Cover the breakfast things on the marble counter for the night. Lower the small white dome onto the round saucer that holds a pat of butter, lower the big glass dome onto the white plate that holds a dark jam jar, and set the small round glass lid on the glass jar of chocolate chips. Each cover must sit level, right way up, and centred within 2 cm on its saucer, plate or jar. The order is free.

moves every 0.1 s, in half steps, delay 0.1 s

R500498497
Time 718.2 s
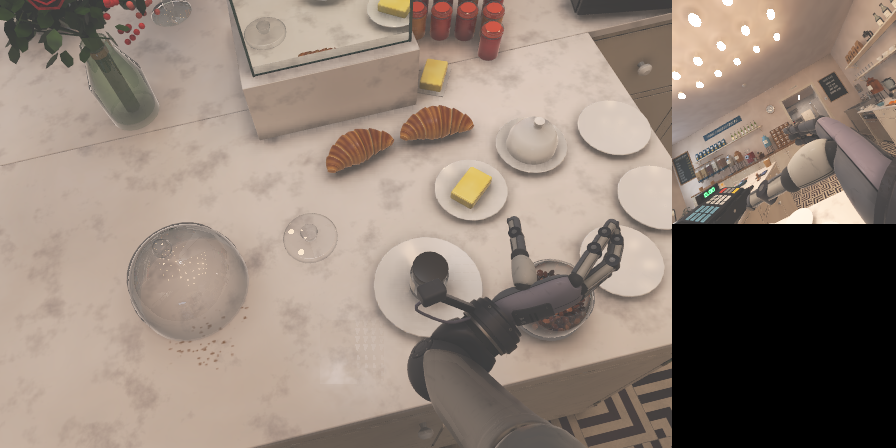C560 R550631321533495594588464468080t513490603i518589604m503590605r489590602e535590242

Rm500499500
Ri498500500m500484499r500491501
Ri496500500m500463488r500464495
Ri496500500m501453468r502447473
Ri497500500m502465463r502458456
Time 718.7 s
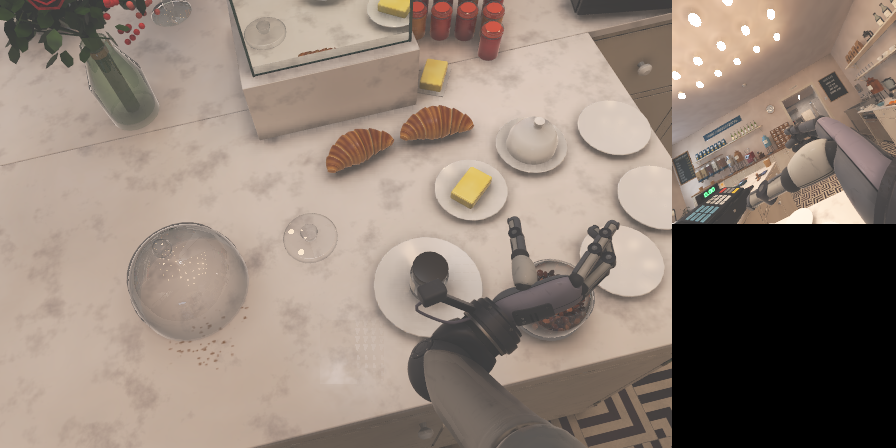C560 R550631321533496594588464468068t513490603i514589604m504551592r489552595e535590242

Rm501485474r502482464
Rr501497482
Rm500499495r500499494
Rt500501500m500500496r500500496
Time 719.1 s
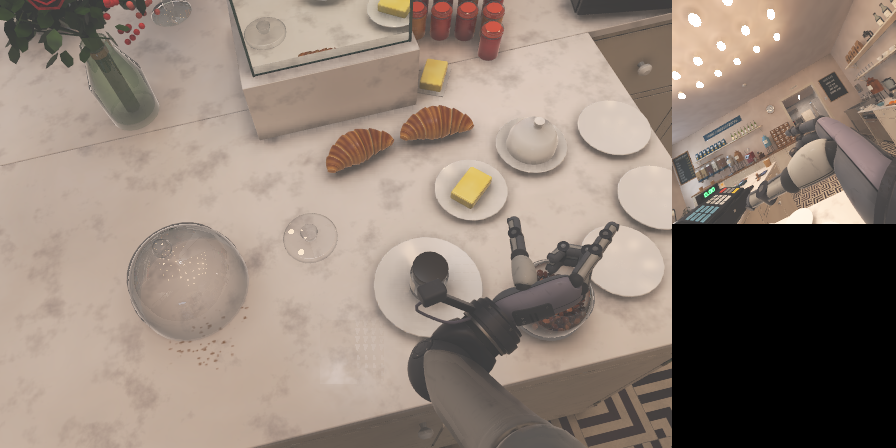C560 R550631321533496594588464468060t513489603i513589604m505536566r492534559e535590242

R493504502497496500500t500509501i500492501r500500497
R483512506494492500500t500514501i500489501
R471526514490484502500t500515501i500486501r500500499
R457540520485476502500t500512500i500487500
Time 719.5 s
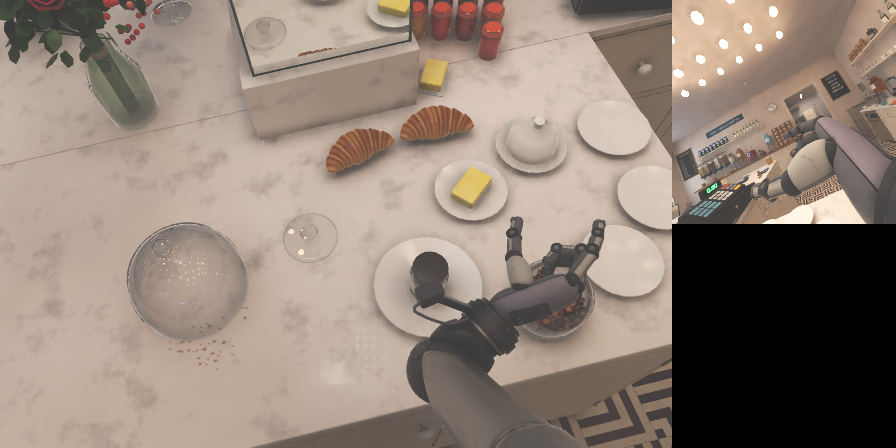C560 R548633322529498596589463472042t513502605i513577605m505537563r492534556e535590242

R445550528482468502500t500502500i500498500
R435558533477462501500t500511500i500489500m500500499r500500499
R432562536476460503500t500504500i500496500m501500500r500501500
R429564536473458503500i500495500r500500501
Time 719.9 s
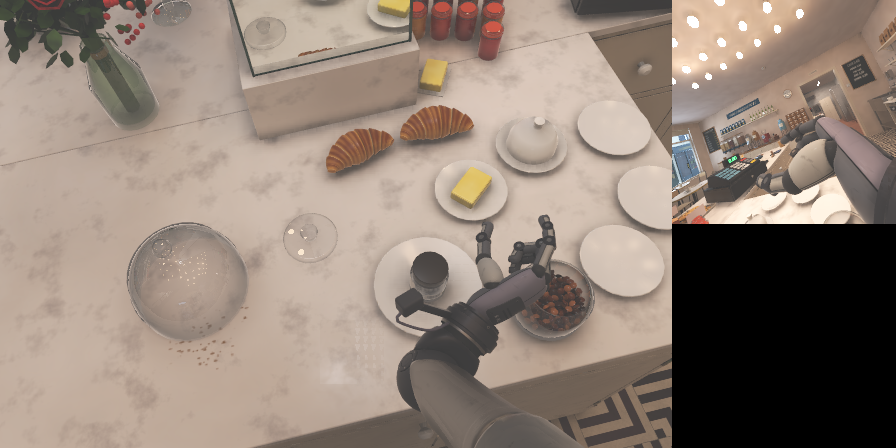C560 R537642328510509599593462494026t513512605i513566606m505537562r492534555e533591246

R431564537473458503500t500504499i500494499r500500501
R431564537473458503500t501516497i502482496m500500498r500500498
R431564537475460504500t500505500i500495500m499500500r500500499
R430564539475458504500t499496501i499507501
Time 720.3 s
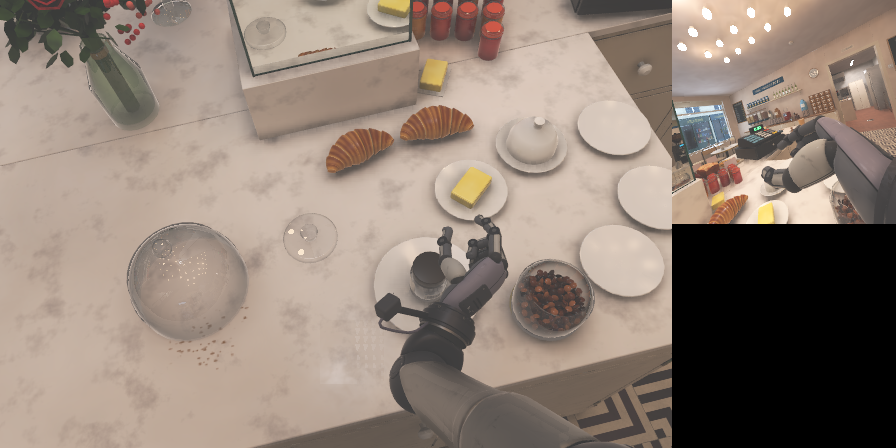C560 R527652334489522597592465518012t513521603i514555603m506537562r492534555e533592250

R430564539475458504500t499491501m500500501r500500501
R430564539473458503500
R430564539473458503500
R430564539473458503500i500501500
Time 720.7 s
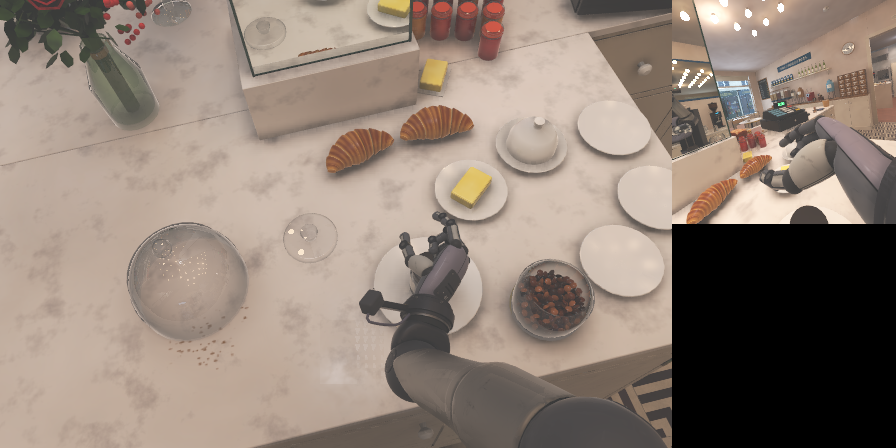C560 R513665341464537586584472547025t512513604i512565605m505536562r492534555e533596260

R431564540476458503500
R431564540476458503500
R430564541476458503500
R430564541473458503500
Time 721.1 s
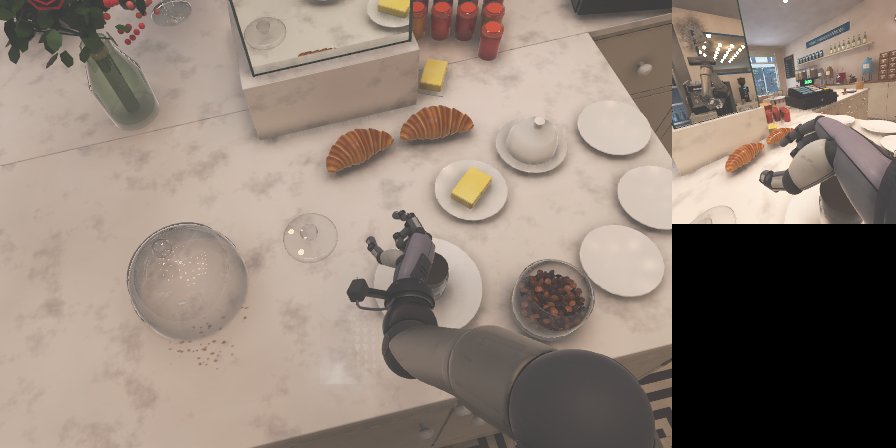C560 R500676348445547569570482569026t512513604i513566605m505537562r492534555e534600269

R428566543473458503500
R428566543473458503500
R430570541478462504500
R431574540482468502500
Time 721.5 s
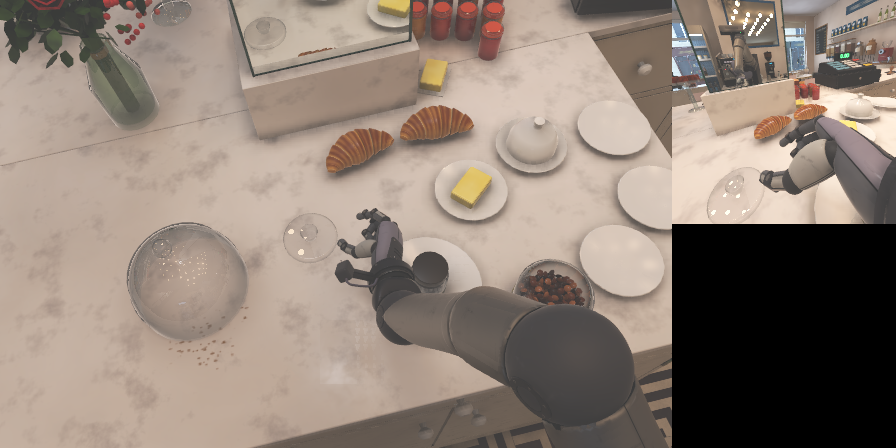C560 R489686354432554549555493583026t512513604i513566605m505537562r492534555e535606278

R441570532487478502500
R454558523
R471538514497494500500
R485520505
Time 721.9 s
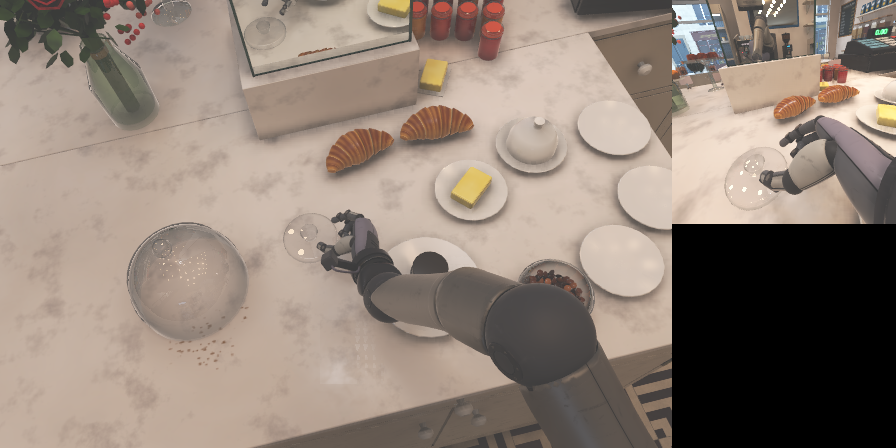C560 R479698359426557537544500590026t512513604i513566605m505537562r492534555e534618287

hold
hold
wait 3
R501496496
R501494496
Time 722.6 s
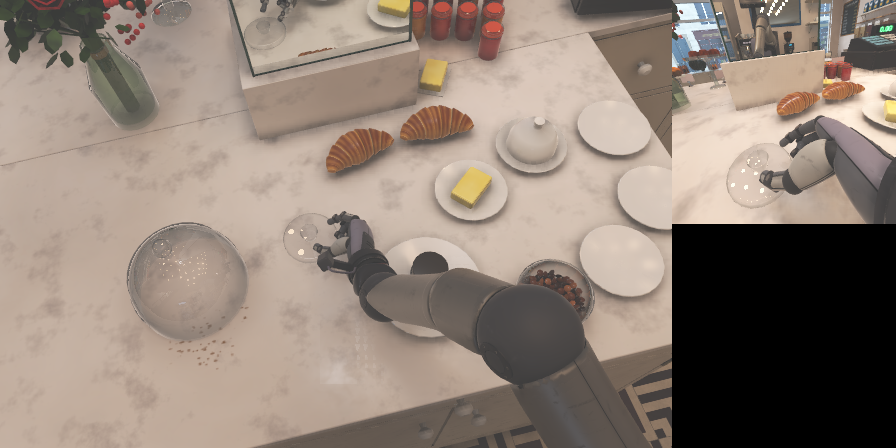C560 R478700359426557536544500590026t512513604i513566605m505537562r492534555e533619288

hold
R500496497
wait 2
R493506502
R485514508
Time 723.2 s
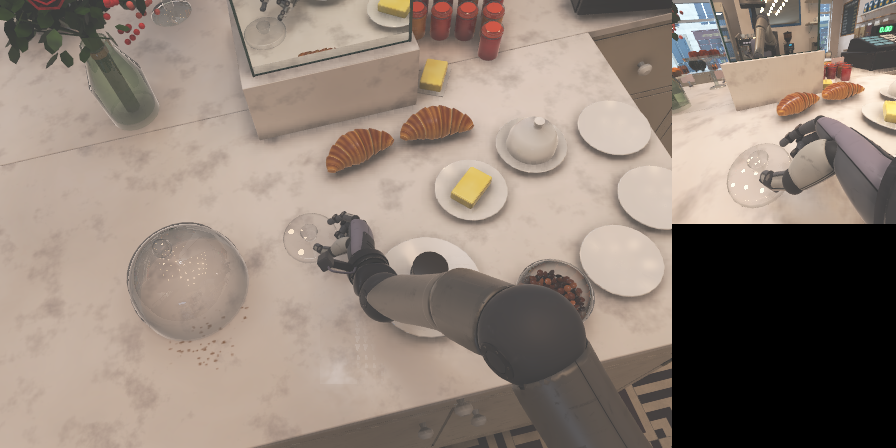C560 R478699359426557536544500590026t512513604i513566605m505537562r492534555e533619287

R474522514
R465524517
R465520517
R469514513
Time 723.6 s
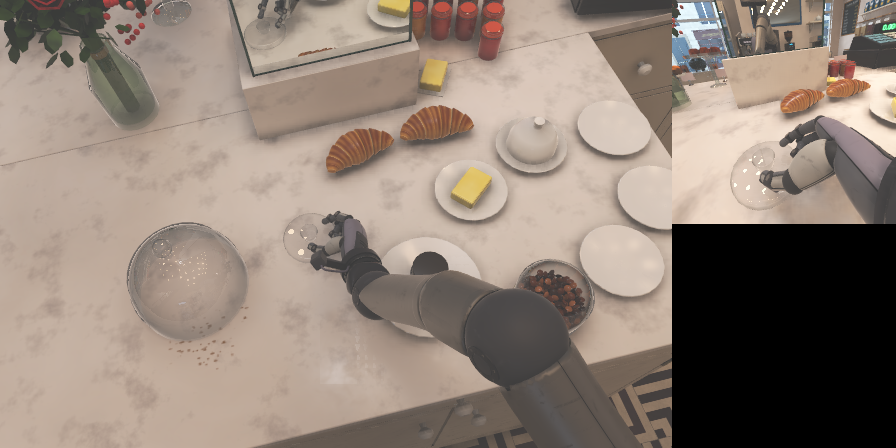C560 R475702361426557536544500590026t512513604i513566605m505537562r492534555e530623288

R482508508
R490502502
hold
hold
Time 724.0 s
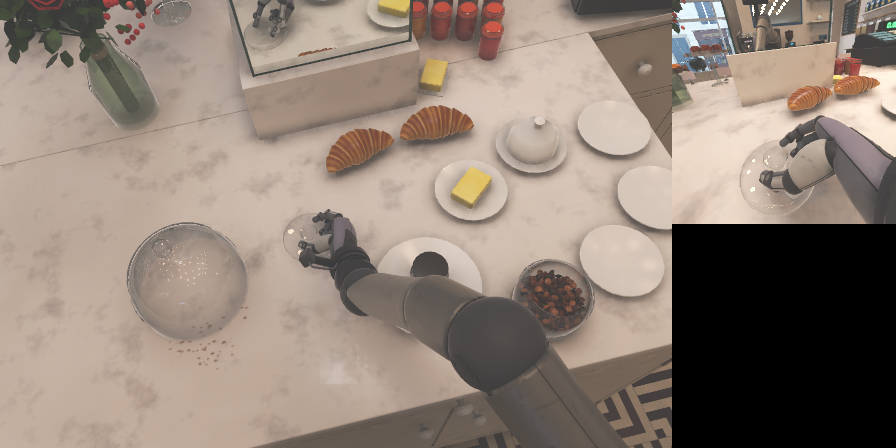C560 R471704363426557536544499590026t512513604i513566605m505537562r491534555e527627288

hold
R499504499t500505500i500495500
R497506500
Rt500505500i500495500
R497506500499500501500t500504500i500495500
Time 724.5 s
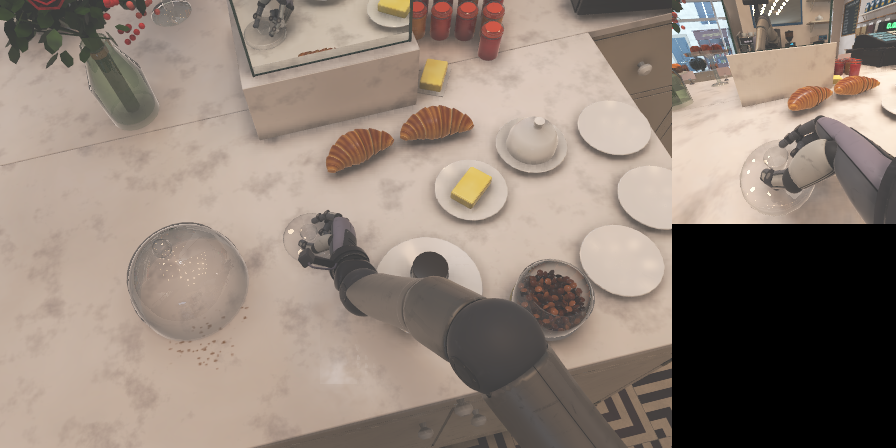C560 R471704363426557536544499590020t513516604i513562605m505536562r491534555e527628288

Rt500499500i500495500
Ri500495500
Ri500495500
Ri500495500
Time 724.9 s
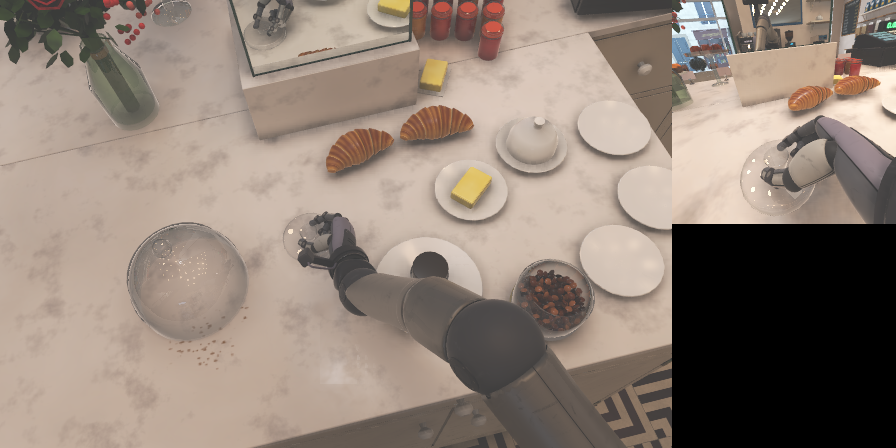C560 R471704364426557536544499590018t513516604i513557605m505536562r491534555e527628288

Ri500495500
Rt500503500i500498499
Rt500508499i501493498m500500499r500500499
Rt501514498i502488496m500500497r500500497
R500496497t501514497i502486495
R503478497t501515497i503486495m500500497
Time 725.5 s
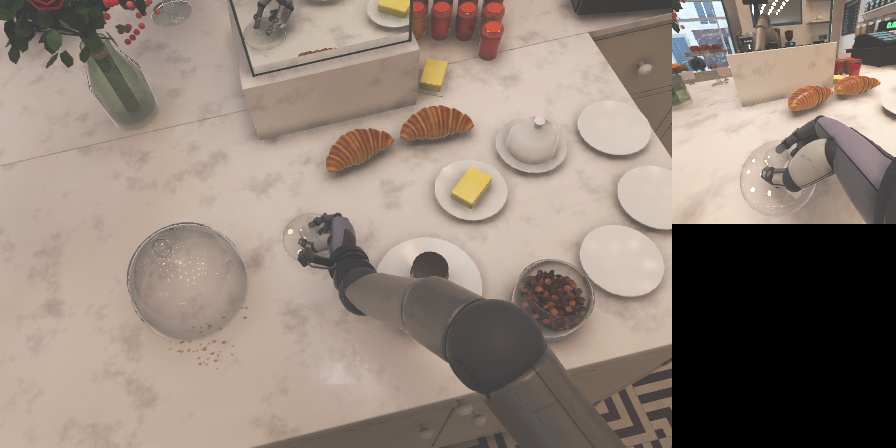C560 R471704364426557536544499590014t513518604i513552605m505537561r491534553e527628288

R511450494500504500500m500500497r501500498
R524418489501508501500t501512497i502488496r500500498
R541396478501516501500t500508499i500492498m500500497r500500498
R555386472501522501500t501509498i500491497r500500498e516402438
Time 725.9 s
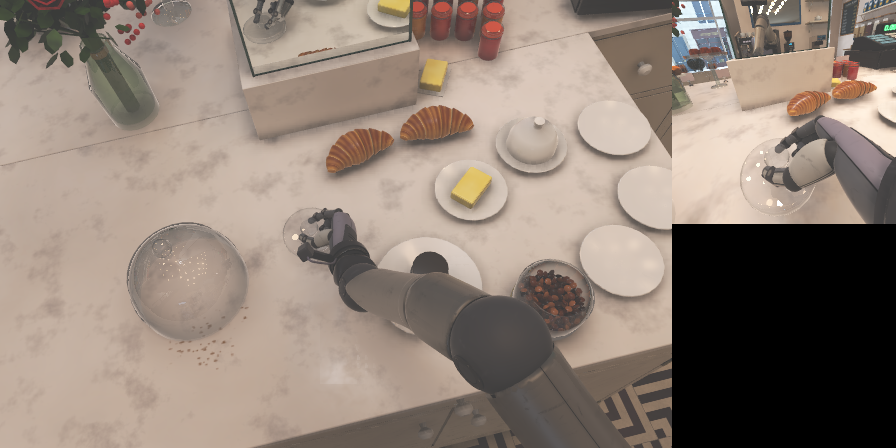C560 R472699363427557537545500589013t513518604i514552605m505537558r492534551e528622286

R572394466500530500500t501511498i501489497m500500497r500501498e511406426
R585412461500536500500t502513497i502487496r500501498e506418419
R597438456500542500500t502514497i503486495m500500498r500501498
R601464454500546500500t502515497m500501498
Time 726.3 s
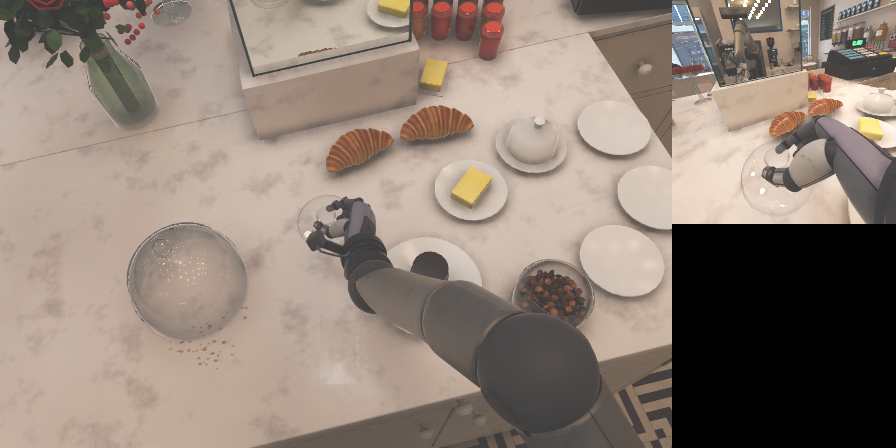C560 R483682359433557547558500582014t512518604i513552605m506537554r491535549e531607275

R601484454500548500500i502486495r500501499
R600494456500550500500
R598498454501550499500
R598498454501550499500
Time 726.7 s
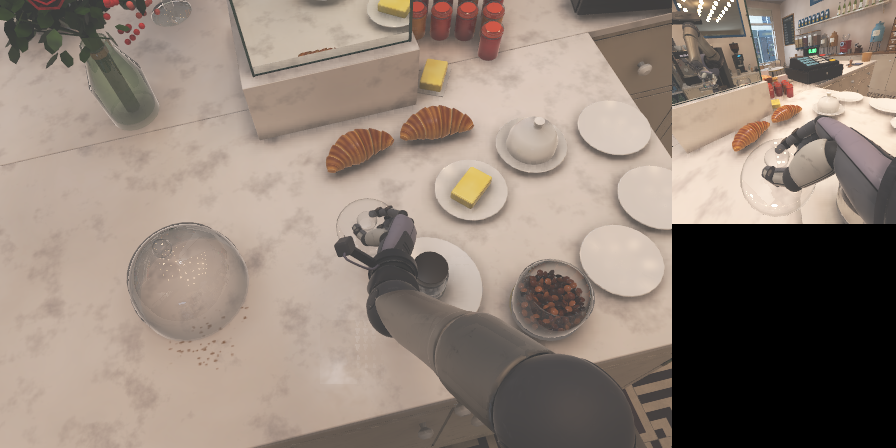C560 R501678351449557565579501561014t513518604i513552605m506538552r491536547e531599264

R598498454501550499500
R597498456499550499500
R597498456499550499500
R597498456499550499500
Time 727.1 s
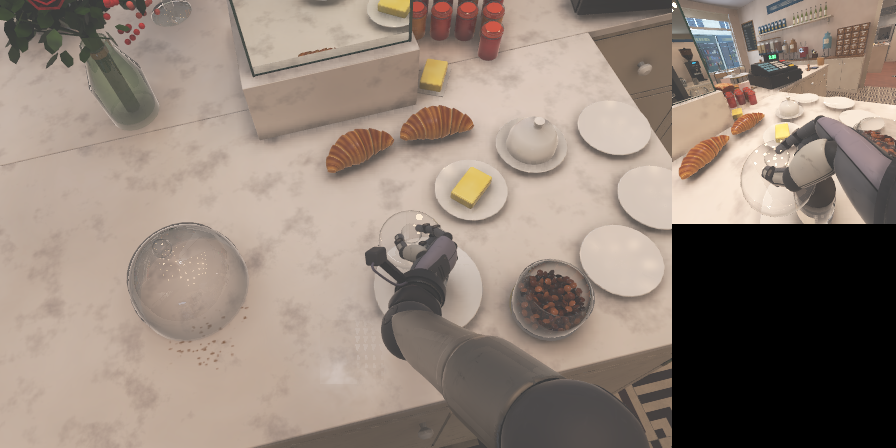C560 R516678345466556575591500541014t513518604i513552605m506538552r491536547e531597261

R597498456500550500500
R597498456500548500500
R597500456500548500500
R596498457501548499500
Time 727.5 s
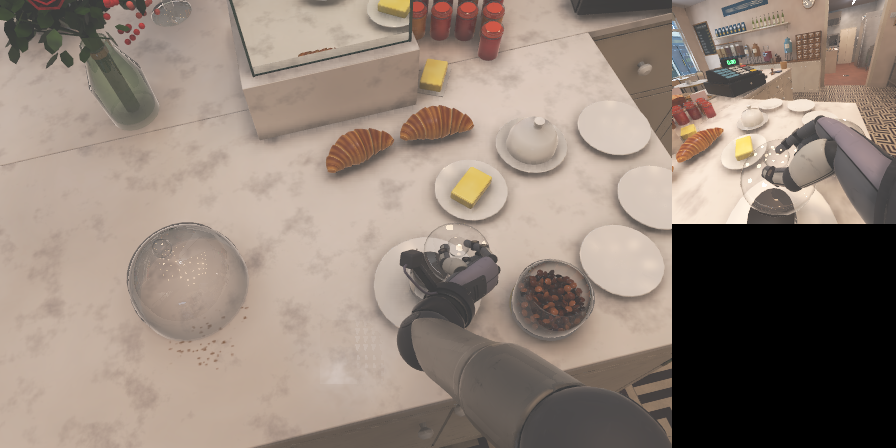C560 R533677339488557581599501514014t513518604i513552605m506538552r491536547e534595259

R594498459501550499500e510494504
R594498459501550499500e512496505
R593498460500548500500e515496508
R587498463500544500500
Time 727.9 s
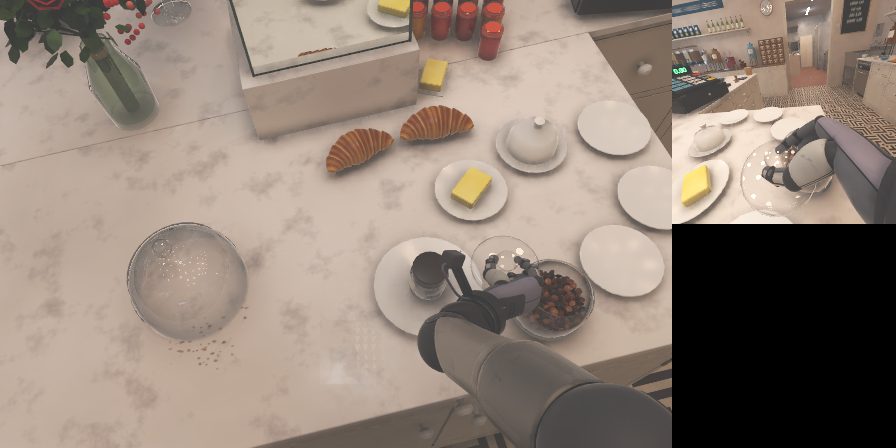C560 R549678332511557582599500487014t513518604i513552605m506538552r491536547e536594260

R573500467500536500500
R554506476500528500500
R535508483499518499500
hold
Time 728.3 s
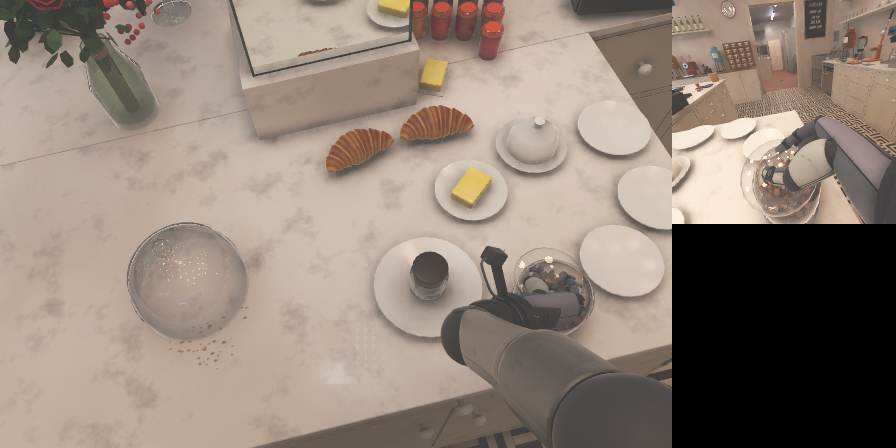C560 R563678327528557577594501465014t513518604i513552605m506538552r491536547e538593261

hold
hold
hold
R507506498
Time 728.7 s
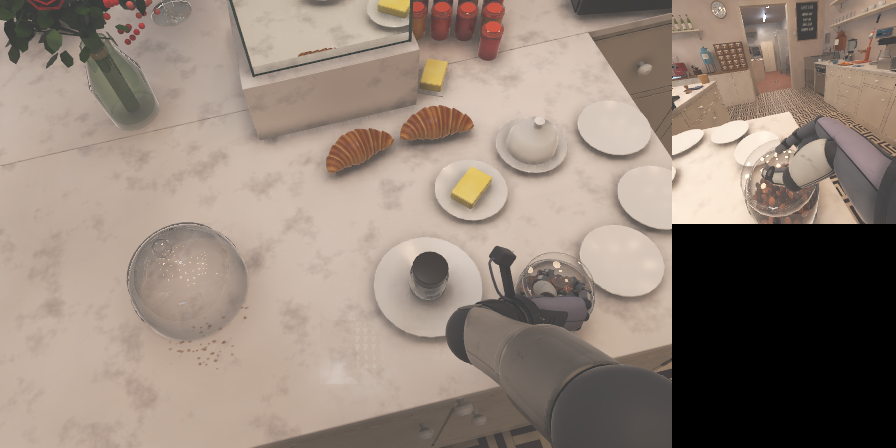C560 R565679326532557576592500461014t513518604i513552605m506538552r491536547e539594262

R511514499
R511520497
R506522497
hold
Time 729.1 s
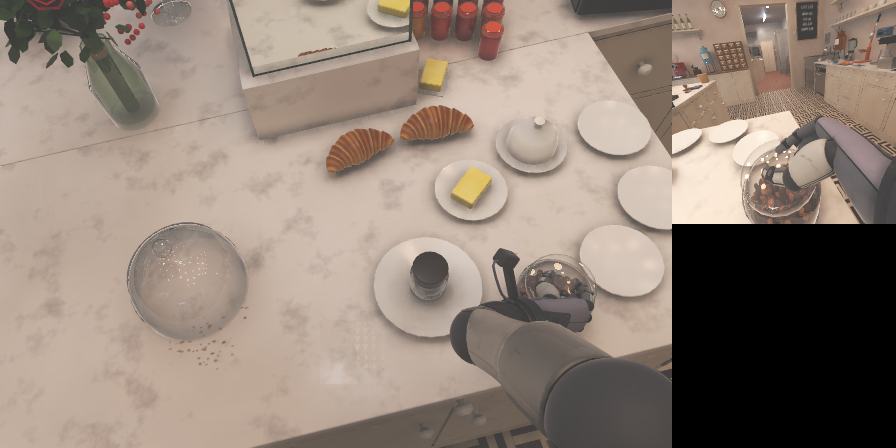C560 R567682326532557576592500461014t513518604i513552605m506538552r491536547e537595264

R500508497
hold
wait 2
R499500499t500508498i501493498
Rt499500500i500499500
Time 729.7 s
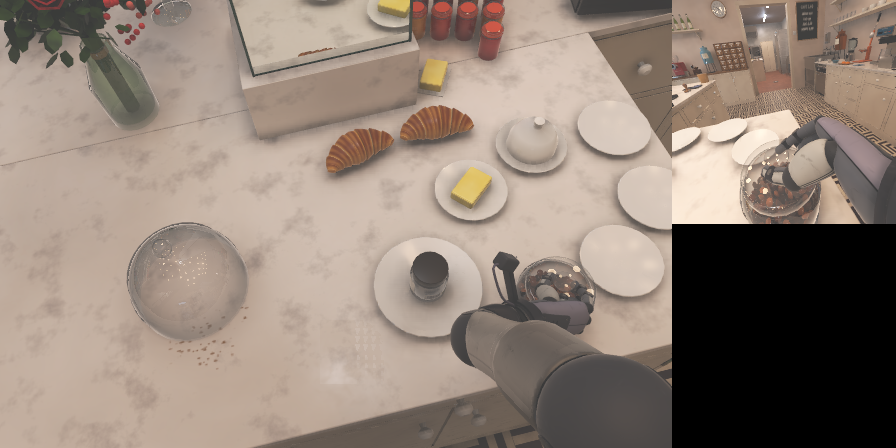C560 R567683326532557576592500461016t514517605i513553605m506538552r491536547e537596265

Rt500498500i500502500
Rt500497500i500503500
Rt500497500i500504500
Rt500493500i500511500m500500502r500500502
Rt499492500i499514500m500499505r500497504
Rt499495500i500513500r500498507
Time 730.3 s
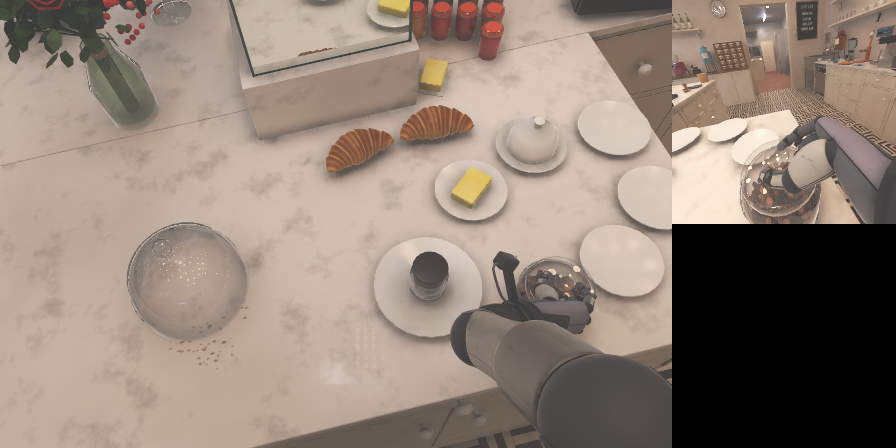C560 R567683326532557576592500461027t514510605i513563605m506537555r491535548e537596265

Ri500505500m500500505
R500492494t499505500i500497500m500500506r500501506
R497480486t500511499i501489499m500500503r500501502
R492460485t501516498i501485498m500500499r500501498
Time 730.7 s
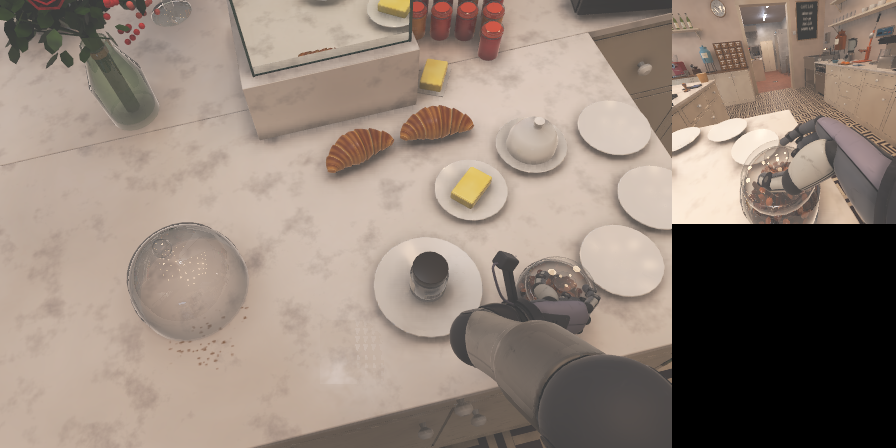C560 R566682325532558575592500461024t513513604i513564605m506537561r491534555e538595264

R487436488503500500500t501515497i501486497r500500497
R489432515503498500500t501513498i501489498m500500497
R497440557503496500500t499494502i499507502m500499503r500500503
R504458596503496500500
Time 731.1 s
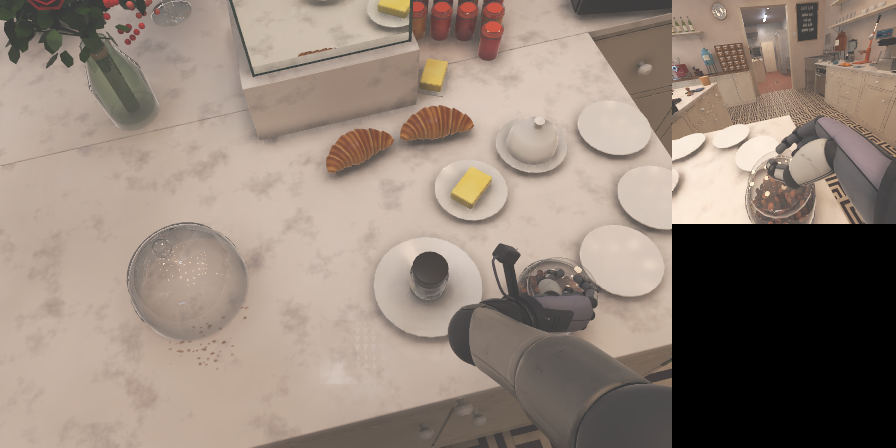C560 R565672327531557576593500462005t514527603i514552604m506536559r491534553e542591259

R508474621501494499500
R509486630503494497500m500501501
R510498631504494498500t500499500
R510506628504494498500
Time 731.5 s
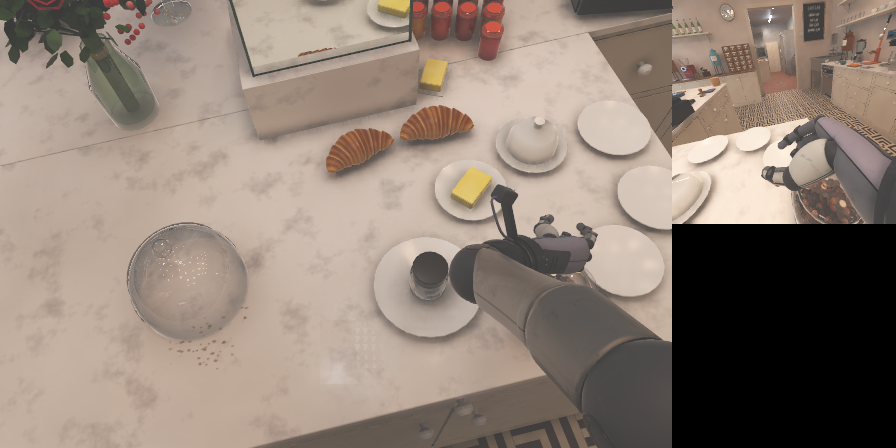C560 R566669345529556577594500465018t512518605i513561605m506536562r491534556e544594266

R512514630504492498500
R512520630504492498500
R512524630504492498500
R510528628504494498500
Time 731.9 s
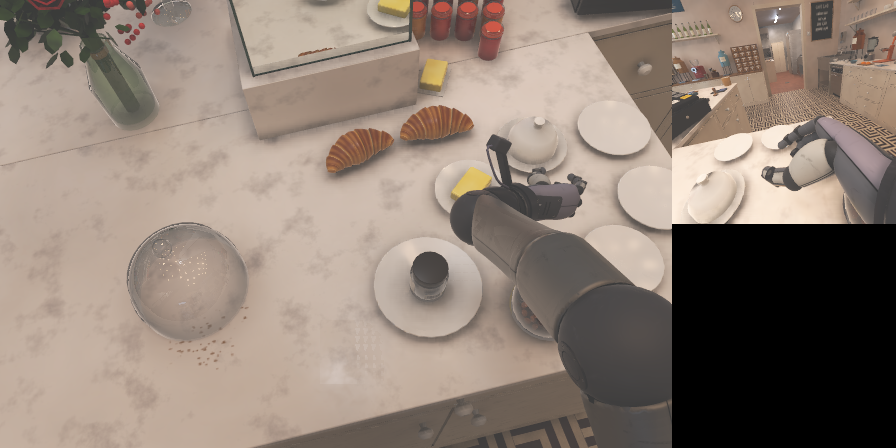C560 R568672369527554579595500468018t513518605i513561606m506537562r491534556e546606283

R509532627504494498500
R510540617503494500500
R512550603503494500500
R514552577
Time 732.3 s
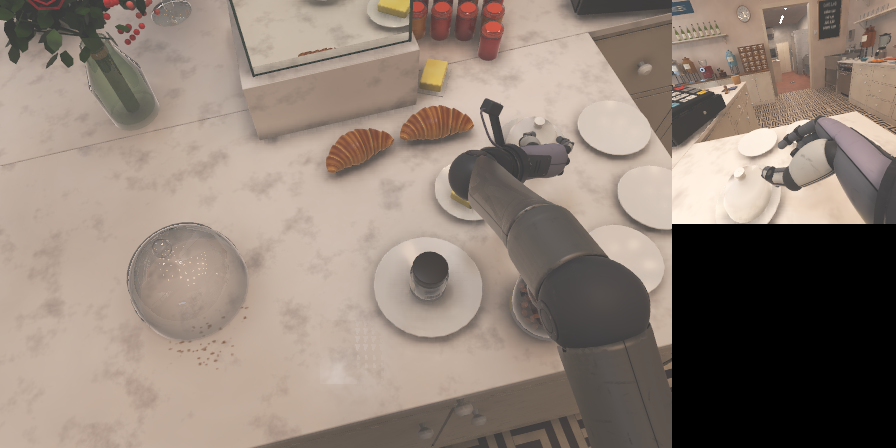C560 R570678390525553581596500471018t513518605i513561606m506537562r491534556e548622296

R512548555
R509534532
hold
hold
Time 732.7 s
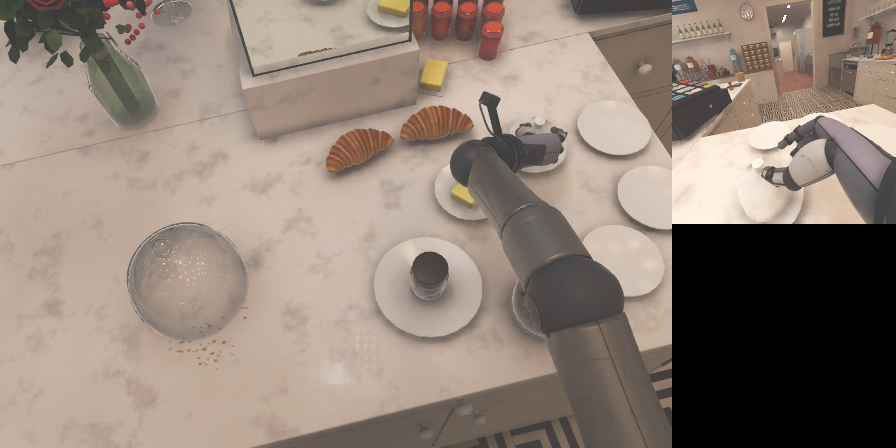C560 R572685397524553581596499472018t513518605i513561606m506537562r491534556e549634300

R501500499
hold
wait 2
R500506506
R503514514
